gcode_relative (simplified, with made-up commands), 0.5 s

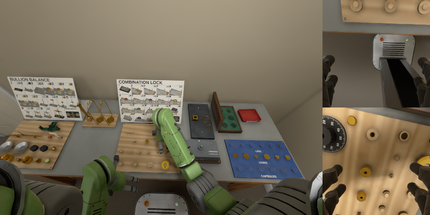R 420 5 73, 1 1 -100, -98 -21 -1, 107, tips 18 -61 147, 18 62 147, -18 61 147, -18 -61 147. L 189 188 120, 0 0 -100, 0 -100 0, 126, tips 18 74 147, 18 -74 147, -18 -74 147, -18 74 147. Base. Camera 106 3 802, 61 1 -79, 2 -100 0

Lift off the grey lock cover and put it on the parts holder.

T1 G91 G1 X-12.6 Y-79.5 Z23.3 A-0.1 B-0.1 C-4.2 S107.8
T2 G91 G1 X-0.1 Y-0.3 Z0.1
